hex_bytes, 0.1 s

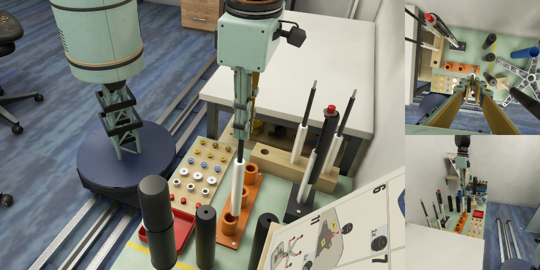R 85 413 507, 2 100 0, -39 1 -92, 12. Base. Camera 799, 0 65 76, 100 0 0

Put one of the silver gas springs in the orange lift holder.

7F380D7FB800800800FFF800800800
